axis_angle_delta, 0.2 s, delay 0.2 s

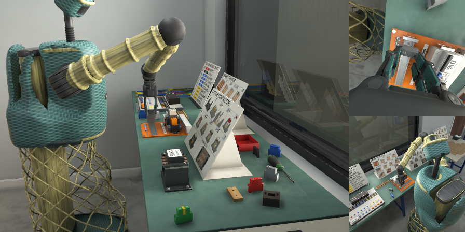R 424 113 95, -1 0 -100, 100 5 -1, 36. Base. Camera 497 -1692 565, 3 96 -27, 100 -4 -3

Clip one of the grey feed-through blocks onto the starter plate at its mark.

position: 0.0 0.1 -1.0; rotation: 0.14 -0.06 0.99 2.7; gripper: 2.6
base: 0.0 0.0 0.0
